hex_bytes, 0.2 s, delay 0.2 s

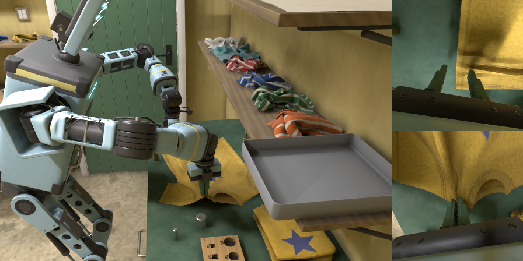R 29 730 903, 1 100 0, 96 -1 29, 4. L -110 754 1330, 0 100 0, 16 0 -99, 44. Base. Camera 1600, 0 47 88, 100 0 0

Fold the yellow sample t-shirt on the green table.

800800800800800800F398037F88007FD801798989800800800
